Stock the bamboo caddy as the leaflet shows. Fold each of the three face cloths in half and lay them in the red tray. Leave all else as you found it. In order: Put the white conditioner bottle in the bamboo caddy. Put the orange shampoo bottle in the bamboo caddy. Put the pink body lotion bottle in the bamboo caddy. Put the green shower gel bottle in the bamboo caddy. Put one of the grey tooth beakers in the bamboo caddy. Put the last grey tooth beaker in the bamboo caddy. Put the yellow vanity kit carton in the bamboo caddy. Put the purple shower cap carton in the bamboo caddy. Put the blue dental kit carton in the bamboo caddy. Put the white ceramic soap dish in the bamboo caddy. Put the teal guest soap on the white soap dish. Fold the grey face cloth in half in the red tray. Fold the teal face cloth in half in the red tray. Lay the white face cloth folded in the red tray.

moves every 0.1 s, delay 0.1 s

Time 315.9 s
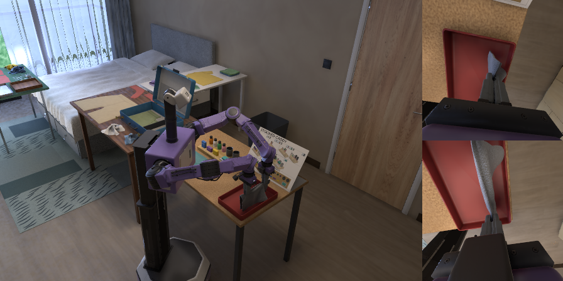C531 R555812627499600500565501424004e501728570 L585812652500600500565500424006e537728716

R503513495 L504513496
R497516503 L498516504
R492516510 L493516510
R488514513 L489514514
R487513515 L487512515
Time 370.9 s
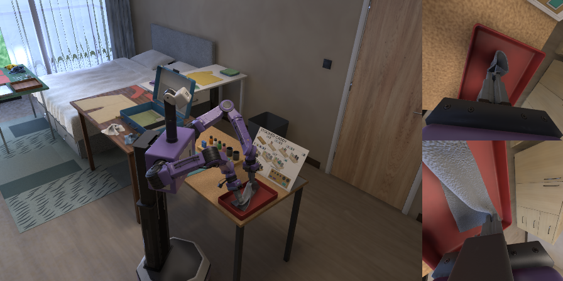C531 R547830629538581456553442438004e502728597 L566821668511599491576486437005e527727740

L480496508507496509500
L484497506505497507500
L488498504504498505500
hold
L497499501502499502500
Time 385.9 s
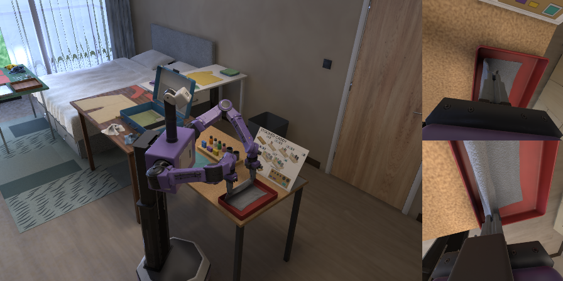C531 R532824644506599486564486424004e505739576 L571822677512599492565486425005e524729744

R511503486488501493500 L511504486491499488500
R511505487487501493500 L511506487491499489500
R511506487487501494500 L511507487491499489500
R510508487487501494500 L511509487492499489500
R510509487488501494500 L511510488492499488500
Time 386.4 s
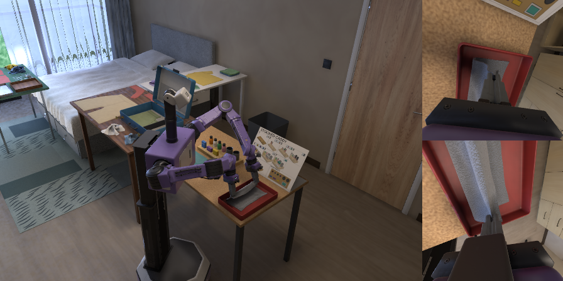C531 R536825638514594470561468428004e505736583 L575824672527594481563468429005e524731746

R510510487488501493500 L511511488492499488500
R510511488488501493500e500505518 L511511488492499489500
R509511489489501494500e501509516 L510511489493499490500
R508510491490501495500e502514512 L509510490493499491500
R506508492492501496500e502514506 L506509492495499493500
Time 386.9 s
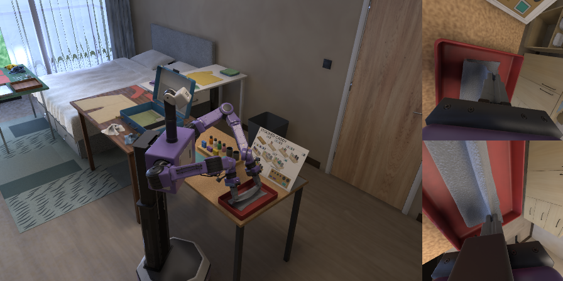C531 R540830634521587455556451433004e505737591 L579829667541587473558452434005e526735745

R504506494494501497500e502513504 L504507494496500494500
hold
hold
L501500500499500499500
R500500500
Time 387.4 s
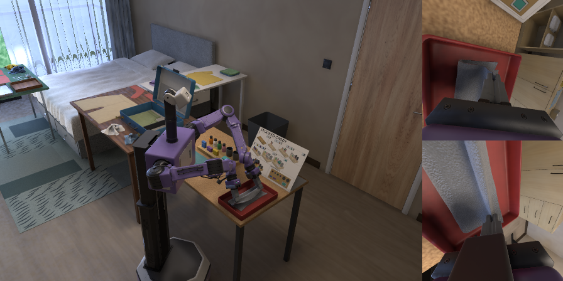C531 R542832632523583449554446436004e506741592 L581831665546583469555446436005e527739746

hold
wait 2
R498498501501500500500 L499498501501500501500
R497496503502499501500 L497496503501500502500
R495494505505499502500 L495493506503500504500
R493492507507499503500 L493490508504501506500
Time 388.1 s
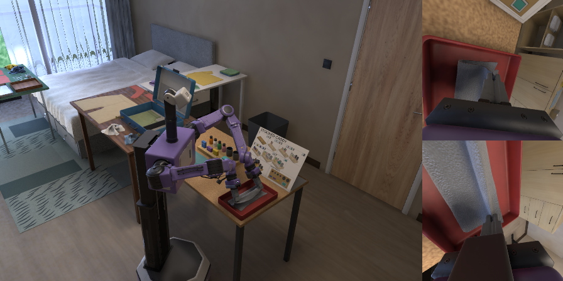C531 R541831632523584450555446436004e506741592 L581831665546584469555447436005e527738746

R491489510509499504500 L491487510505501507500
R489486512510498505500 L489485512506502509500e492486504
R487486514511498506500 L488484514507502510500e492487504
R486487515513498506500 L487485515508502511500e492488505
R485490517514499507500 L485487517509501513500
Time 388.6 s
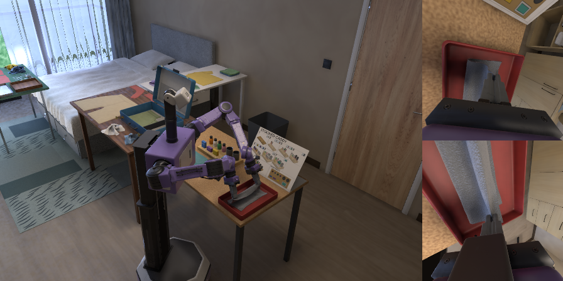C531 R538827636520590461559458431004e506738586 L577826669536590475559457432005e524733747

R484492517514499508500 L484490518510501514500
R484495518514499508500e500507481 L483493519510501515500
R483498519515499508500e501513482 L482497519510502515500
R484502519515499508500 L482501520510501514500
R483505519515499508500 L483504520511501514500
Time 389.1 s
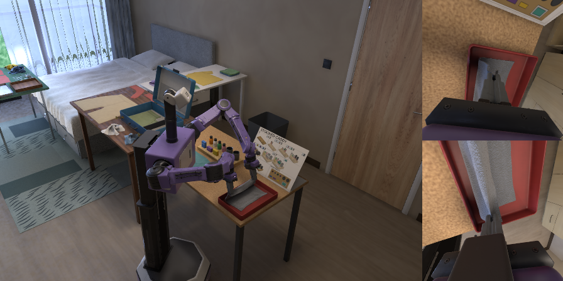C531 R532824644511597480563477426004e506740579 L571822677519597485564476427005e522729748

R485508516513499507500 L485507518510501512500
R488509513510500506500 L487509515509501511500
R491509510508500505500 L490509511506500508500
R493507507 L493507508505500506500
R496504504503500502500 L496505505
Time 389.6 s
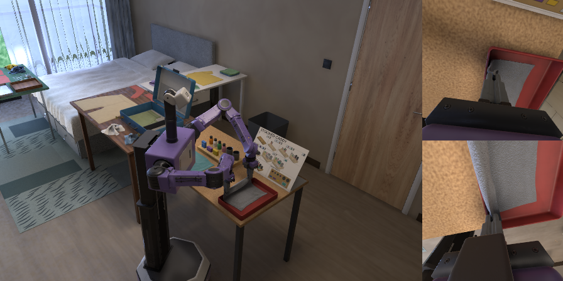C531 R526827650502600497565496424004e506746575 L565824683503600497565496424005e523728745

R497502502
R499501500501500501500
R499500500
hold
hold
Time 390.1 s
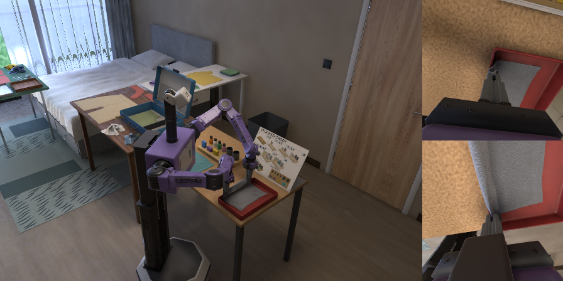C531 R525828651501600499565499424004e506747574 L564826684500600500565500424005e524728745

R501500498499500500500 L502500498500500499500
R503501496498500499500 L503501497499500498500
R505501493496500498500 L505501494497500496500
R507502491494500497500 L507502492496500494500
R509502489491501496500e501497509 L509503489495500492500
R510503488490501495500e501495511 L511504488494500491500
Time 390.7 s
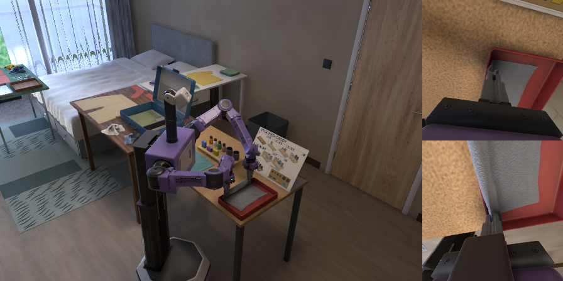C531 R527828649503600496565495424004e506746575 L565826683504600497565495424005e524728745

R510503488489501495500e501495514 L511504487493499490500
R510503488488501495500 L511504488492499489500
R509502489488501494500 L510503489492499488500
R508502490488501494500 L509503490492499488500
R507502491488501494500 L508503490492499489500e497509508
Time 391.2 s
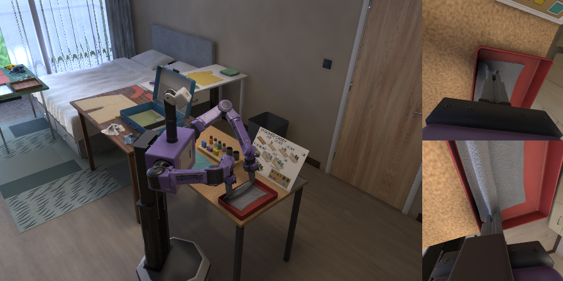C531 R531829645509598481563480425004e506744580 L570828678517598488564480426005e524730746

R508503491488501494500 L508504490492499489500e497511509
R508504491488501494500 L508504490492499489500
R508504491488501494500 L509505491492499489500
R507504491488501494500 L508505491492499489500
R506504491488501494500e499504517 L508505491492499489500
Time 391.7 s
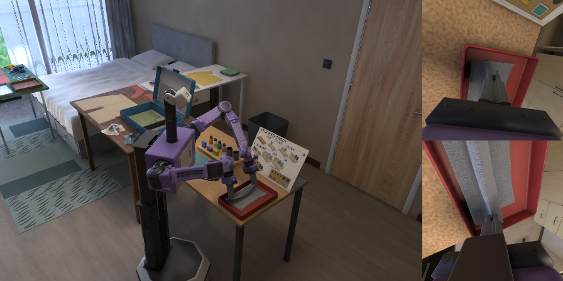C531 R534831641516592465560463429003e506741588 L573830674532592479561463430005e523733748

R506504492489501494500e500509514 L507505491493499490500
R505504493491501495500e501513509 L506505492493499491500
R505503495493501496500e501513506 L505504494495499493500
R503503496494500497500e500509504 L504503496496500494500
Re500506503
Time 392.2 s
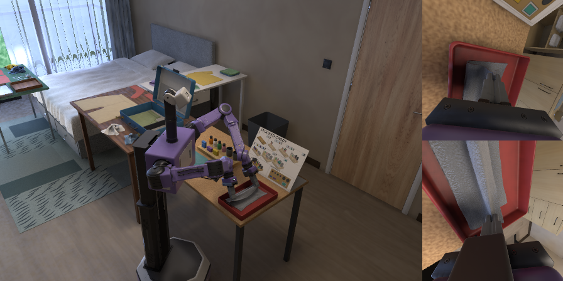C531 R536832638522585452556449435003e506744593 L576832671544585471556449435005e523739751

hold
R500500499 L500500500499500499500
hold
hold
hold
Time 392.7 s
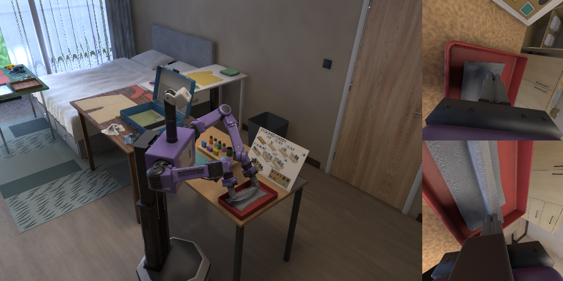C531 R537833638524583450555446437003e506746594 L576832670546583469554445436005e522740751

R500500499500502499500e500502498 L500499500499499500500
R500500499501503498500e501505496 L500499499498497501500
R500500499502505496500e501505494 L501499499497496502500
R500500499503506495500e501505491 L502499498496494504500
R500500498504507494500 L502500498495493505500
R501500498504508493500 L502500498494491505500
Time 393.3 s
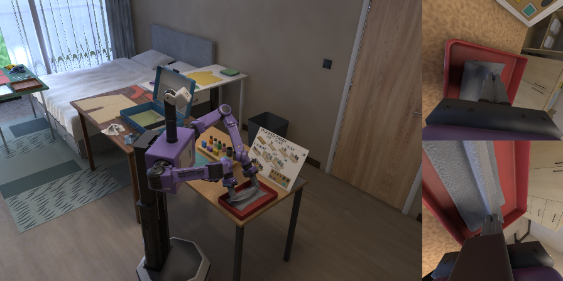C531 R537833637524583450551446433003e506747593 L577832670546583468558445440005e522741751

R501500497504510492500 L502499498493490505500
R501500497504510492500 L502499498493490506500
R501500497505510492500 L502499498493490506500
R502499497504510492500 L502499498493490506500
R501499497504509492500e500497497 L502499498493491505500
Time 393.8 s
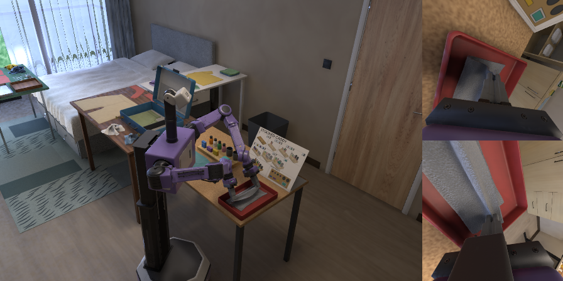C531 R538833636527584452536445424003e506746591 L577832669543584467569446453005e523741751

R501499498503508493500 L502499498493492504500
R500500498503507494500 L502500499495494503500
R500500499502506496500 L501500499496495502500
R500500499
R500500499
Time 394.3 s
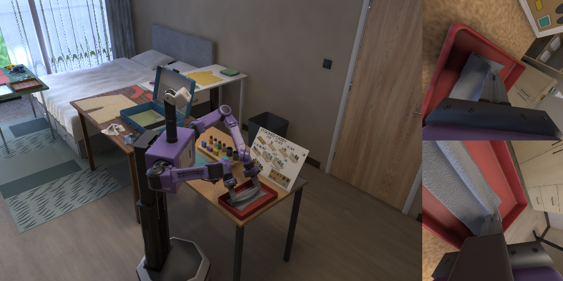C531 R538833636530583453523446419003e506745590 L578832668542583464577446465005e523742751

hold
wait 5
R498499501 L500499502
R497499502501500501500 L498498503501500501500
R495498505502500502500 L496497505502500502500
R494497506503499503500 L494497507503500503500
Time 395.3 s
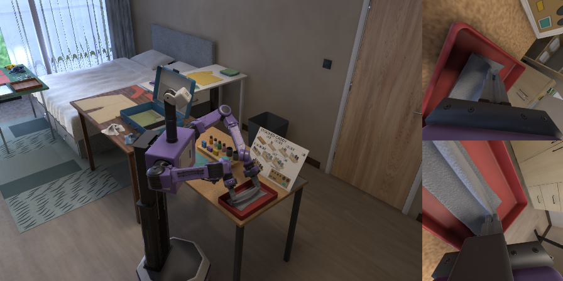C531 R538832636529583453521447418003e506745590 L578832669542583464577446466005e522742752

R492496508503499503500 L493496509504500503500
R491495510504499504500 L492495511505500503500
R490495511504499504500 L490495512506501504500
R490495511505499505500e500500495 L490495512506501504500
R490495511505499505500e501503497 L490495512506501504500
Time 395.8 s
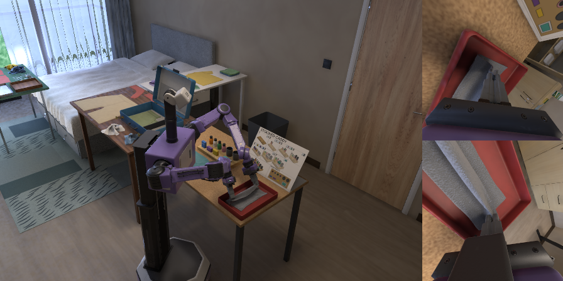C531 R535831639526587458525452416003e506744590 L575830672538587468579451463005e520740753

R490496510504499505500e501504497 L490496511505501504500
R495499505501499502500 L495499506503501502500
R500504499499499500500 L499505501500501500500
R504508494497500498500 L504508496498500498500
R507510492496500497500 L507510493496500496500
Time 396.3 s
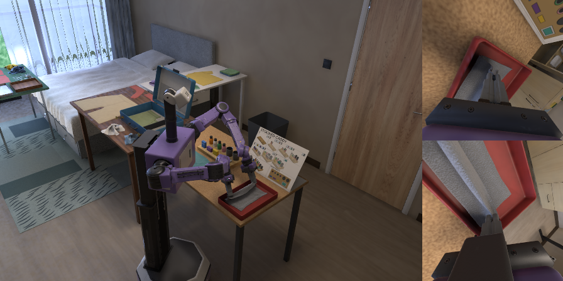C531 R532830643523589461529456415003e506745589 L572829675535589472580456459005e519738755

R507510491495500496500 L508510491496500496500
R507511491495500496500 L508510492496500496500
R505512493 L505511494496500497500
R502513496498501497500 L503513497
R500513499 L500513499498500498500
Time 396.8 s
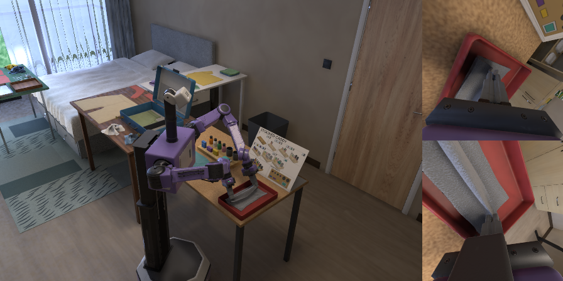C531 R535834639527586456527450418003e506746591 L575834672539586467578450461005e521741753

R499511501e500509503 L499511501
R498509501e501513501 L498509502
R498507501e501512498 L499506502e500506500
Re501509499 Le500504500
hold
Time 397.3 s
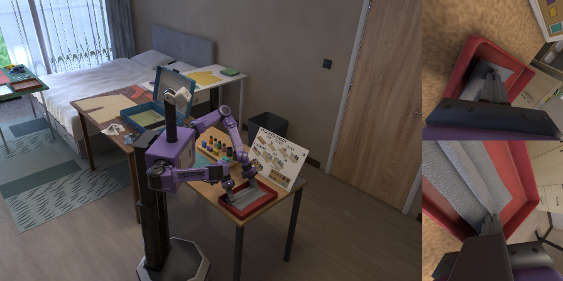C531 R535838640528585455526448418003e507750592 L575838672540585465577448462005e521743753

hold
hold
L500501500
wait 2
R501500499 L501500499
R501499498499500501500 L502500498
R503498496 L504500497
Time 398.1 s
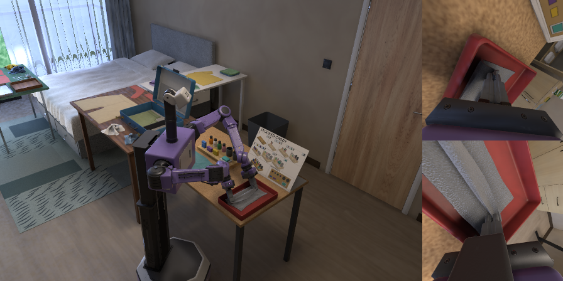C531 R535839640528585455526448418003e507751592 L574838673540585466577448462005e521744753

R504498495500500501500 L505500496
R505498494 L506499494501500501500
R505498493501500501500 L506499493
R505499493501500501500 L507499492502500501500
R506500492501500502500 L507499493
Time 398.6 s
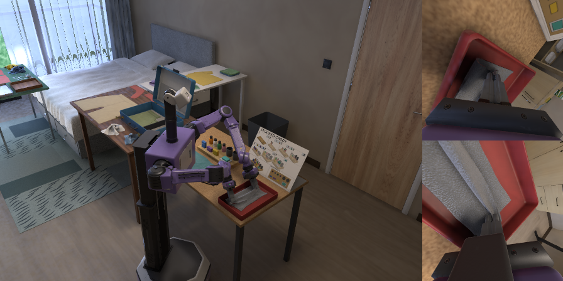C531 R536838638528585456527449418003e507751590 L576838670539585466577449461005e523743751

R506501492502501502500 L507500493502500501500
R506501492 L507500493502500501500
R505500493 L506501493502500502500
R504500494501500501500 L506500494
R503500495501500501500 L504500495
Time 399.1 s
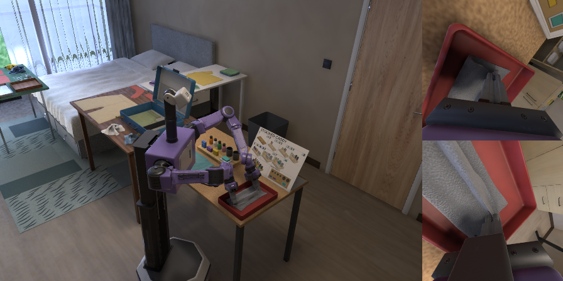C531 R539838635526587457527451417003e507751587 L579838667538587468578452460005e527741746

R502500496 L503500497501499501500
L502500498
hold
R500500499
hold
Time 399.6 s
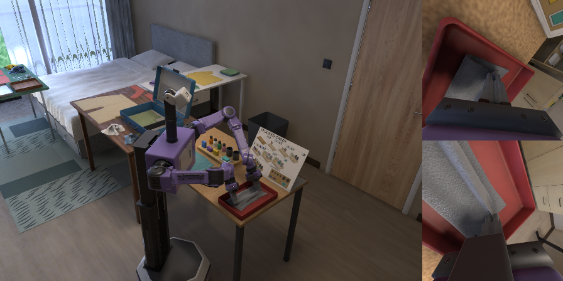C531 R540838634525587458528452417003e507751585 L580838666537588469579453460005e529740743

hold
R499499500 L499499501500500499500
R499498501 L499497501
R498496502e500501499 L498495502499500499500
R498494502499501499500 L498493503499500499500
R497492502 L497492504498500499500
R497490503499500498500 L497490504498500498500
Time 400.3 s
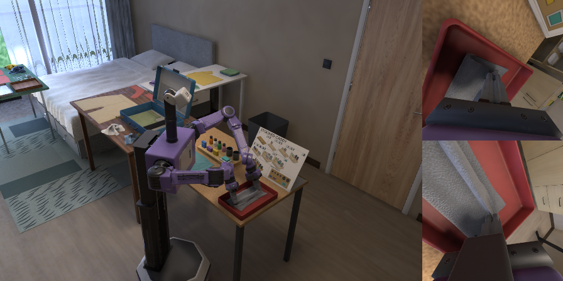C531 R540837634525587458528452417003e507751585 L580837667538587469578452460005e528740744

R497490503499500499500 L496490504498500498500
R497491503499500499500 L497491503
R497493502499501499500 L498493503499500499500
R498495502 L498495502499500499500
hold
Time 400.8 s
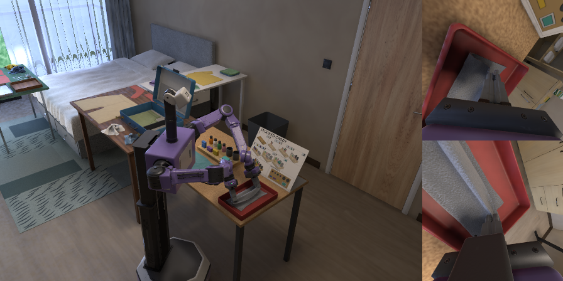C531 R539834635527586456527450418003e507748587 L578833668540585466577449461005e525739748

hold
hold
hold
R500501499500500500500 L500501500
R500503499500499501500 L501503500501501500500
R500506499 L501506499502501501500
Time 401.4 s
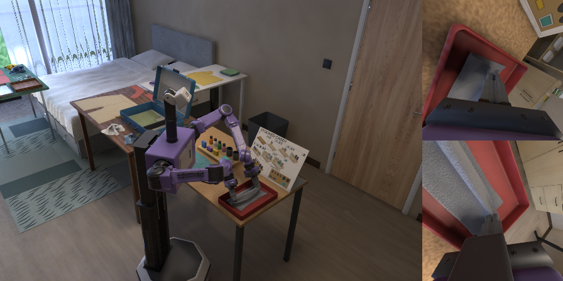C531 R538833636527586456526449418003e507747587 L578833668540585466577448462005e524740749

R500509498501498502500 L501508499502502501500
R500510498501498502500 L501510499503502501500
R500510498501498503500 L501510499503502501500
R500509499e500509496 L501509499503502501500e506502493
R500507499501499502500 L501507500e504503495
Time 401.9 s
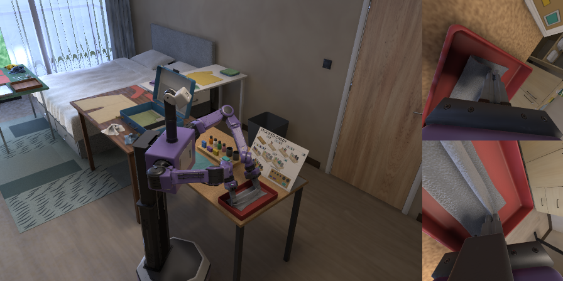C531 R539837635526587457530451418003e507749587 L578836668538587468576451458005e526739747

Le502503498
hold
hold
hold
hold
R500498497500500500520 L502498498501500500519
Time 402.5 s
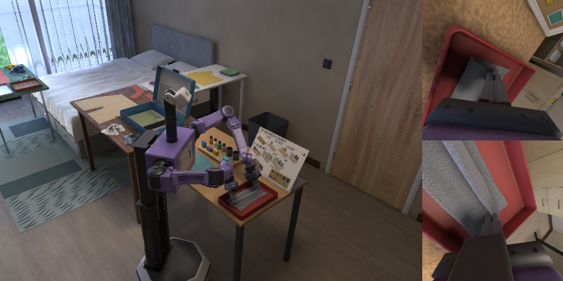C531 R539838635525587458531452418003e507751586 L579838668537587468576452457005e527740746

R501496495 L504496497
R502495494 L505495496
R502495495 L504495497
hold
hold
